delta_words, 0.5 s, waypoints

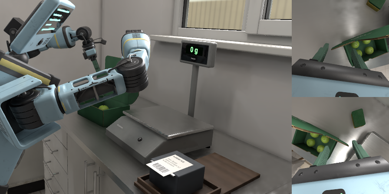R -40 243 1255, 4 93 36, 99 2 -14, 69. L -250 244 1484, 35 93 5, 17 -1 -99, 69. Base. Camera 464, 1 25 97, 100 -5 0

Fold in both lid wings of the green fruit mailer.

R right 3 down 33 away 18 tipnear 1 L right 14 down 32 away 4 tipnear 1 B500500500
